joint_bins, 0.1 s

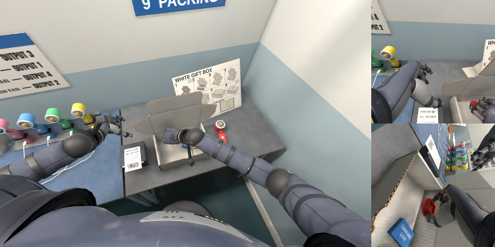R joints 34 10 -72 86 33 -42 -43, 459 134 886, 52 10 -85, -18 98 0, 22, tips 15 23 124, 14 75 125, 6 45 62, -10 43 56, -22 42 51. L joints -37 63 4 132 8 -45 111, 418 323 1012, 40 -47 -79, -76 -65 0, 54, tips 15 0 124, 15 -94 125, 6 -43 74, -10 -40 66, -22 -39 60. Torso joints 851. Base. Head 9 56. Camera 120 11 1550, 55 9 -83, 16 -99 0

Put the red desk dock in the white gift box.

126 126 126 118 129 137 124 17 128 129 129 128 128 128 128 128 128 128 128 128 128 128 128 128 128 128 128 128 128 128 142 128 128 128 128 128 128 128 128 128 128 128 128 128 128 128 128 128 128 128 128 128
